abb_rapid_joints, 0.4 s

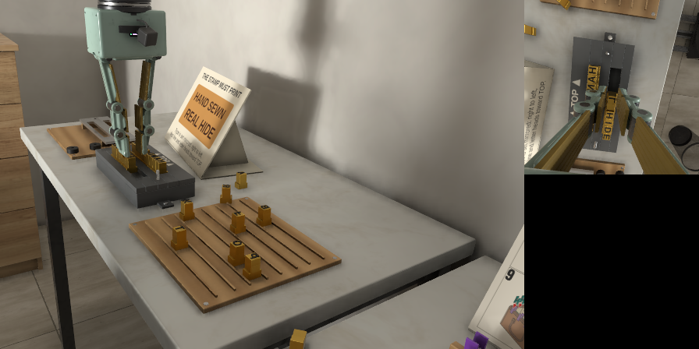R joints -24 45 102 -1 33 115, 748 324 87, 1 0 -100, -100 0 -1, 20. Torso joints 148. Camera 450 -512 369, 55 75 -36, 82 -57 6
MoveAbsJ [-24.5,45.1,101.9,-0.8,32.6,115.1], vmax, fine, tool0;
g_MoveTo 20.3;
Set_torso [148.4];

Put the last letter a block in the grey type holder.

MoveAbsJ [-20.2,47.4,94.0,-0.9,38.7,111.3], vmax, fine, tool0;
g_MoveTo 28.3;
